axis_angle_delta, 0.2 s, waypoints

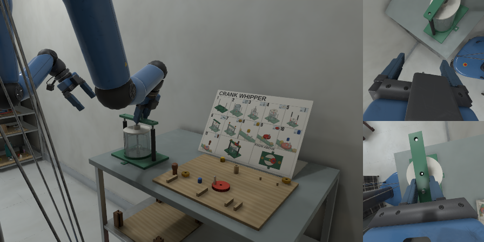R 488 89 176, 0 46 -89, 100 -1 0, 31. L 393 328 233, 50 -30 -81, -83 -44 -35, 94. Base. Camera -197 -710 453, 74 62 -27, 65 -76 0

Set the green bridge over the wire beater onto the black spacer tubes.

right position: 0.0 0.0 -1.1; rotation: 0.33 -0.93 -0.13 0.1; gripper: 0.0
left position: 0.0 0.0 0.0
base: 0.0 0.0 0.0
